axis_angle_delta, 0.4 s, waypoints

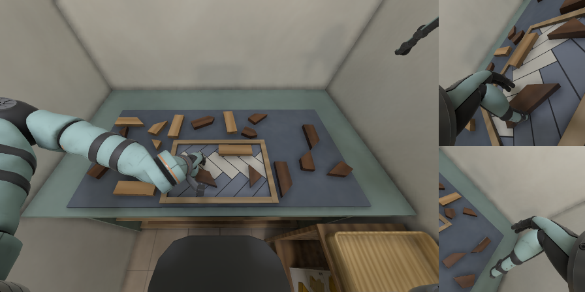R 441 -383 386, 0 0 -100, 100 0 0, 81, tips 13 -10 103, 20 89 104, 5 90 105. L 382 72 52, 0 0 -100, -95 31 0, 56, tips 13 -5 105, 20 -73 106, 5 -74 105. Base. Head 0 45. Camera 153 -1 512, 59 0 -81, 0 -100 0

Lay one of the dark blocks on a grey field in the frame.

right position: 0.0 0.0 0.0; rotation: -0.31 0.30 0.90 0.1; thumb: 0.0 0.0 0.0; index: 0.0 0.0 0.0; middle: 0.0 0.0 0.0
left position: 0.1 0.1 -1.9; rotation: -0.14 -0.06 0.99 0.3; gripper: 4.5; thumb: 0.0 -0.6 0.0; index: 0.0 0.6 0.0; middle: 0.0 0.8 0.0
base: 0.0 0.0 0.0
head: -0.3 -0.7
